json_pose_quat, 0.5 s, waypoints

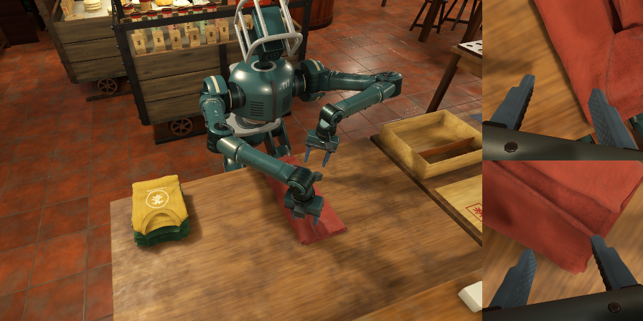R 599 -68 873, -4 22 -98, 70 70 13, 59. L 382 82 890, 2 -15 -99, -59 -80 11, 58. Base. Camera 1102 -439 1691, -70 22 -68, 31 95 -2
{"right": {"position": [0.599, -0.068, 0.873], "rotation": [0.061, -0.375, -0.920, -0.093], "gripper": 0.059}, "left": {"position": [0.382, 0.082, 0.890], "rotation": [0.067, 0.948, -0.310, 0.032], "gripper": 0.058}, "base": [0.000, 0.000, 0.000]}

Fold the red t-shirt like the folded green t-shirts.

{"right": {"position": [0.604, -0.087, 0.875], "rotation": [0.092, -0.545, -0.822, -0.133], "gripper": 0.048}, "left": {"position": [0.453, 0.111, 0.894], "rotation": [0.098, 0.874, -0.473, 0.054], "gripper": 0.048}}
